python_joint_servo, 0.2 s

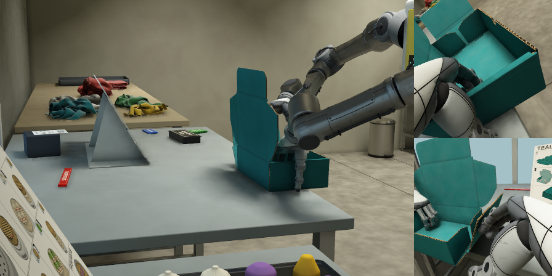R joints 9 74 -49 119 -18 -3 123, 493 -224 884, 7 72 -69, 97 11 21, 55, tips 13 15 134, 24 86 135, 7 87 135, -11 87 131. L joints 63 47 -85 72 -55 47 105, 607 118 799, -4 0 -100, 0 100 0, 61, tips 12 -12 134, 25 -89 135, 7 -89 135, -11 -90 131. Torso joints 723. Base. Camera 1225 1448 1182, -27 -95 -18, -96 27 0
right.servo_j([0.153, 1.290, -0.853, 2.078, -0.317, -0.048, 2.139])
right.gripper.move(0.055)
right.move_thumb(0.013, 0.015, 0.134)
right.move_index(0.024, 0.086, 0.135)
right.move_middle(0.007, 0.087, 0.135)
right.move_ring(-0.011, 0.087, 0.131)
left.servo_j([1.092, 0.817, -1.488, 1.260, -0.965, 0.820, 1.840])
left.gripper.move(0.061)
left.move_thumb(0.012, -0.012, 0.134)
left.move_index(0.025, -0.089, 0.135)
left.move_middle(0.007, -0.089, 0.135)
left.move_ring(-0.011, -0.090, 0.131)
torso.move(0.723)
base.move(0.000, 0.000, 0.000)

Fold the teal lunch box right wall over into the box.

right.servo_j([0.266, 1.291, -0.951, 2.115, -0.303, -0.080, 2.135])
right.gripper.move(0.056)
right.move_index(0.025, 0.087, 0.135)
left.servo_j([1.098, 0.798, -1.510, 1.238, -0.980, 0.826, 1.854])
left.gripper.move(0.069)
left.move_thumb(0.013, -0.013, 0.134)
left.move_index(0.025, -0.090, 0.135)
left.move_middle(0.007, -0.105, 0.138)
torso.move(0.722)
